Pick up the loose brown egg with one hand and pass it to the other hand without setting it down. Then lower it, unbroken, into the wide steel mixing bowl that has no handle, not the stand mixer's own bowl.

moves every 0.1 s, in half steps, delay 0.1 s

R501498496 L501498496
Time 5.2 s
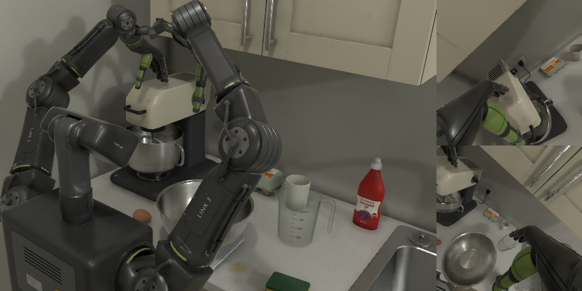C522 R501582518500600500559500581096t515488623i521606624m504606625r487607622l472604602e519578444 L454598610500600499442499419096t515512623i521394624m504394625r487393622l472396602e391598560

hold
Ri501500500r500489501l500498501
Ri502500500m501500500r500458494l502476507
Rm502500500r502436467l506446496 L499496496
Rm502500500r503448447l507438468
Ri501500500r502476454l504461454
Rr501496475l502487462
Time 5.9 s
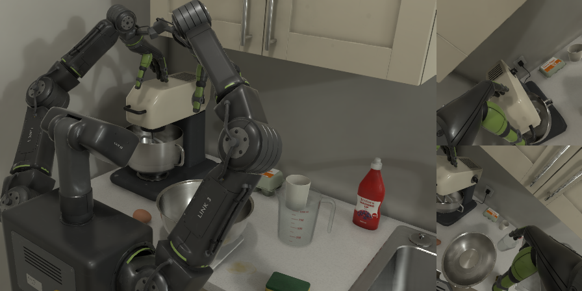C522 R502582518500600500559500581096t515488623i523606624m506606625r489543592l477551599e519578444 L454598610500600499442499419096t515512623i521394624m504394625r487393622l472396602e391598560

Rr500500493l500501483
hold
Rr500500498
Rl501500499 Li501500500r500511501l500502501
Li502500500m501500500r500542494l502524507
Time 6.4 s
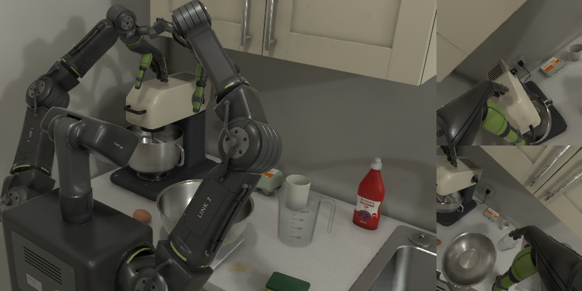C522 R502582518500600500559500581096t515488623i524605624m506606625r490540567l478539561e519578444 L454598610500600499442499419096t515512623i521394624m504394625r487393622l472396602e391598560

Lm502500500r502564467l506554496
Li502500500r503553448l507562468
Lr502525453l504539454
Ll501512464
Ll501500483
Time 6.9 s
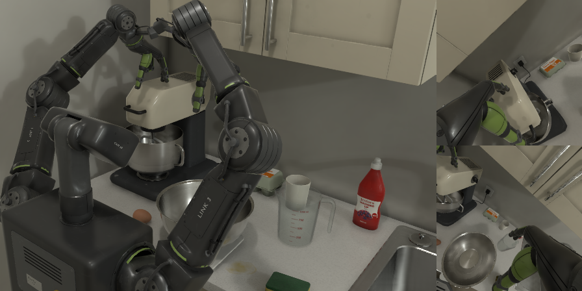C522 R502582518500600500559500581096t515488623i524605624m506606625r490540566l479539560e519578444 L454598610500600499442499419096t515512623i524395624m506394625r490460571l478462570e391598560

Lt500499500i500501500m500501500r500500497l501500495
L500494490t500488501i500508501m500512500l501500497
L498490477500498500500l500500498
R499498496 L496484455502492500500t500493501i500507501m500505500
L494480430502488500500t500498500i500502500m501500500
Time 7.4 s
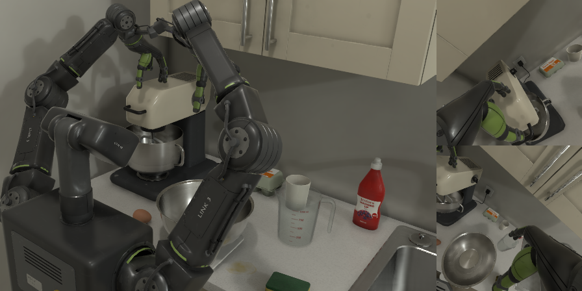C522 R502582519500600500559500581096t515488623i524605624m506606625r490540566l479539560e519578444 L454597607500600499443499418083t515502624i524402625m506404625r490460566l479461560e390598560

L494482410500486502500i500503500m500501500
L495490393500482502500t500499500e471482479
L495510393500480502500e467486482
L494534397500482502500m500501500e468496488
L496558410500482502500e469502492
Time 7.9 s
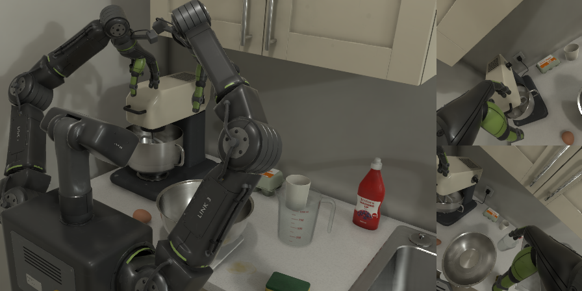C522 R501582518500600500559500581096t515488623i524605624m506606625r490540566l479539560e519578444 L452596581499600501457500410081t515501624i524406625m506405625r490460566l478461560e382594555

L499576425500480502500e470498488
L502590441498480502500e477500494
L502598456498482502500e487510504
L504602468500482502500e496514511
L504604476500482502500e505514515
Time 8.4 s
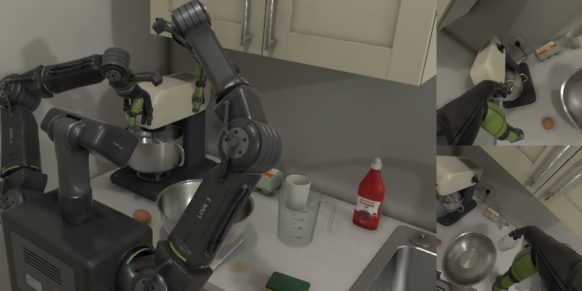C522 R501582518500600500559500581096t515488623i524605624m506606625r490540566l479539560e519578444 L451620564497600501474500403080t515501624i524406625m506405625r490460566l478461560e375595554

L505606483500482502500e513514517
L504608487500480502500e519514518
L506608491500480502500e527514521
L507606497500482502500e535516522
L506600499500484500500e537520523
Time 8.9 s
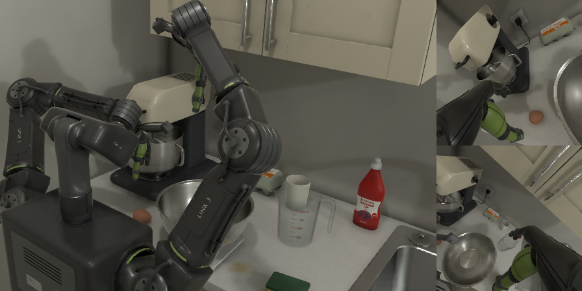C522 R501582518500600500559500581096t515488623i524605624m506606625r490540566l479539560e519578444 L453651560495600501492500400080t515501624i524406625m506405625r490460566l478461560e379599559

L506592501500486500500e537522523
L504570503500492500500e527518517
L502544500500496500500
L500520500
L498506498
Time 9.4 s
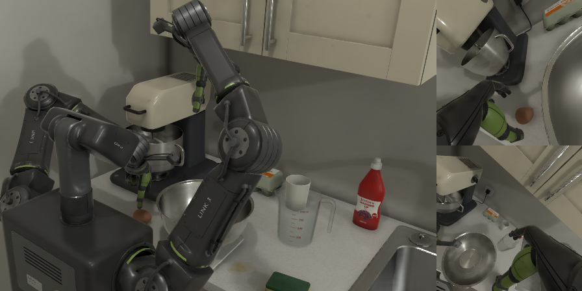C522 R502582518500600500559500581096t515488623i524605624m506606625r490540566l479539560e519578444 L454670561495600500501500400080t515501624i524406625m506405625r490460566l478461560e387604564

hold
L500498498
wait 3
L500496498
hold
hold
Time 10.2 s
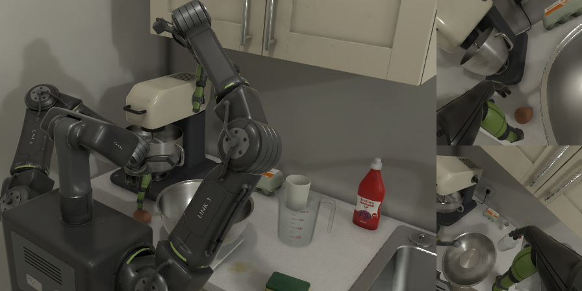C522 R502582518500600500559500581096t515488623i524605624m506606625r490540566l479539560e519578444 L454671561495600500501500400080t515501624i524406625m506405625r490460566l478461560e388604564

L498500498t500499500i500501500m500501500
L498512498t500495500i500505500m500505500
L498528498
L498540498t500495500i500505500m500505500
L496548497t500495500i500505500m500505500
L496546497t500495500i500505500m500505500
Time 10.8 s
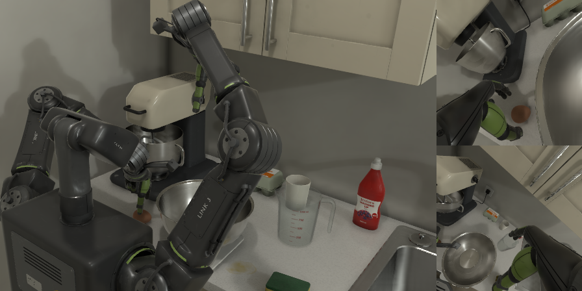C522 R501582518500600500559500581096t515488623i524605624m506606625r490540566l479539560e519578444 L453676561495600500501500400071t515496624i524411625m506410625r490460566l478461560e389606566

L498538498t500495500i500505500m500505500
L498528498t500496500i500505500m500505500
L498516498t500496500i500505500m500505500
Lt500496500i500505500m500505500
Lt500496500i500505500m500505500
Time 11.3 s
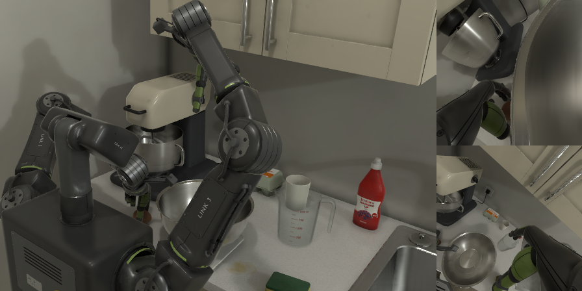C522 R502582518500600500559500581096t515488623i524605624m506606625r490540566l479539560e519578444 L453686561495600500501500400057t515490624i524418625m506418625r490460566l478461560e392611568

Lt500496500i500505500m500505500
Lt500496500i500505500m500505500
Lt500496500i500505500m500505500
Lt500496500i500505500m500505500
Lt500496500i500505500m500505500
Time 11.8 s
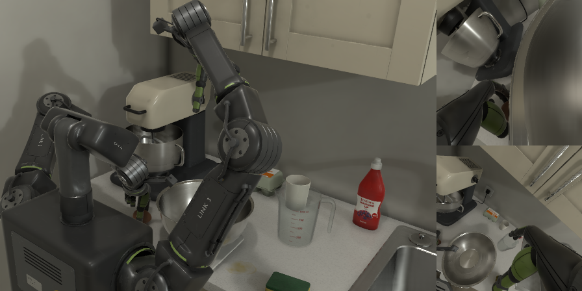C522 R502582518500600500559500581096t515488623i524605624m506606625r490540566l479539560e519578444 L453686561495600500501500400043t515484624i524426625m506426625r490460566l478461560e392611568

Lt500496500i500505500m500505500
Lt500501500i500505500m501500500
Lt500498500i500501500m500501500
R500500498t500505501i500493501m500494500 Lt500493499i500502499m500503499r500499499l501500499
R504504503504496501500t500512501i500492501m500488500 L500486500t501488498i499503499m500505498r500500497l501500497
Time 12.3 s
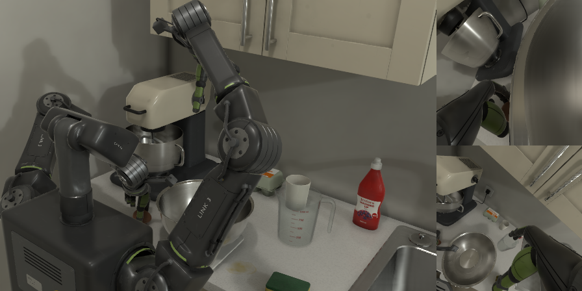C522 R502582518500600500559500581096t515488623i524605624m506606625r490540566l479539560e519578444 L453686561495600500501500400038t515483625i524431626m506429626r490460566l478461560e392611568

R507512507508492503500t500508501i500493501 L500468500498500498500t501490498
R512522512511484506500t500506500i500495500m500495500 L502436498491502492500t500490498i499505499m500505498r500500497e454478484
R513528517515476509500t500504501i500497500m500499500 L504408499482504487500t500491499m500505499r500500497l501499497
R513534519519472509500t500512501i500494500m500496500r500501498l500500498 L507398497475504481500
R510538522521470510500t500501500i500499500m500499500r500501500l500500499 L511402496471504479500r500500497
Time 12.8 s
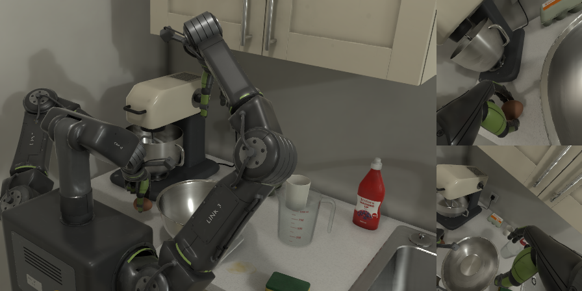C522 R504587522495600508549496587081t515499624i524595626m506595625r490540566l479539560e528583442 L454673561500600493500493400036t515481624i523431625m506430625r490460562l479461556e383608565

R510540524520470512500 L521404496472506477500r500500497l500500498
R510540524520470512500i500502500r500500501l500500501 L529408495472506477500
R508540524522470512500 L536412492470504476500r500499497l500500498e495494495
R506542523522470512500 L545418488470504476500e509490497
R504542523520470512500t500499500 L555428485472504477500e524492502
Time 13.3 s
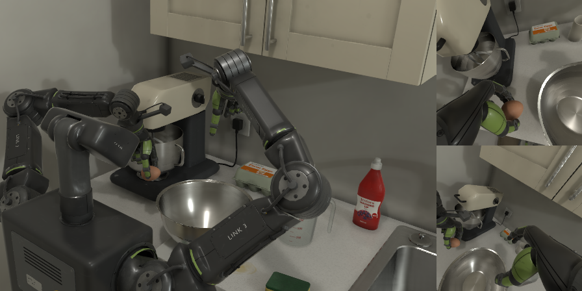C522 R506598530481595524523481595079t515500624i524594626m506594625r490540566l479539559e544597438 L461647558521591465491466406036t515481624i523431625m506430625r490460559l479460553e374608563

R502542523520470512500 L566438483470504476500r500499499l500499499e535496506
R500542524520470512500 L575448481470506476500e543498510
R500540524520470512500 L581460478472506477500
R498540524521470510500 L586472475470504476500r499499499l500499499
R498536520519474509500 L584482474470504476500
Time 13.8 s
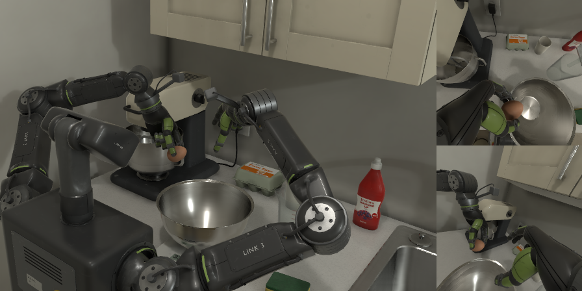C522 R506610537463587533498463593080t515499624i524594626m506594625r490540566l479539560e555614438 L481631553536572440477445420036t515481624i523431625m506430625r490459557l478459552e384607565

R497526516513482508500 L569492480477502480500
R496516509507490505500 L551496485486500485500r500498499
R495508503504494501500 L524496490493500493500
hold
R496498499500500500500
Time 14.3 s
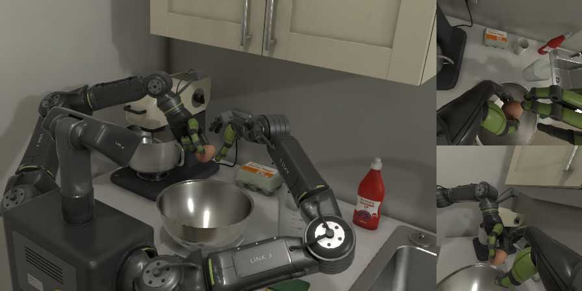C522 R506617541453581536486453587080t515499624i524594626m506594625r490540566l479539560e559624440 L498628547544553428467435432036t515481624i523431625m506430625r490457556l478458551e395610568

R498498500
hold
hold
R496498497
hold
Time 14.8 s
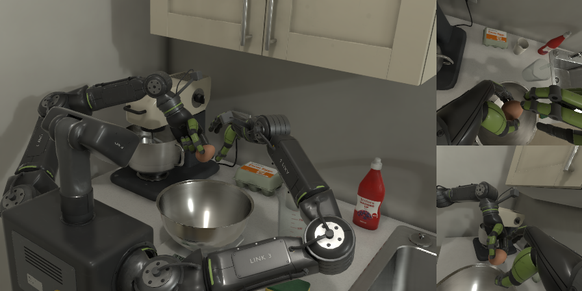C522 R506617541453581536486453587080t515499624i524594626m506594625r490540566l479539560e559624441 L498628548544553428467435432036t515481624i523431625m506430625r490457555l478458551e395610568

L496500499
hold
hold
hold
R491506505t500505500i500496500m500495500e498494502
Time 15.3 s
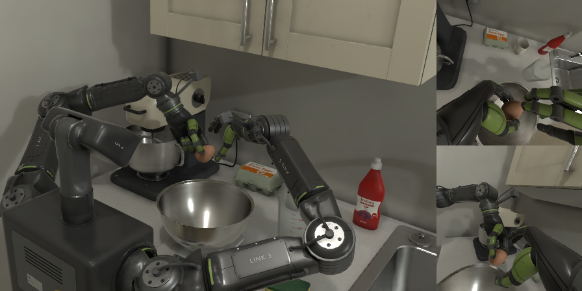C522 R505617541453581536486453587080t515499624i524594626m506594625r490540566l479539560e559624441 L498628548544553428467435432036t515481624i523431625m506430625r490457555l478458551e395611568

R482518509
R475526514i500496500m500495500 L498496498
R475530516t500505500i500496500m500495500
R477530516t500505500i500496500m500495500
R479526513i500496500m500495500
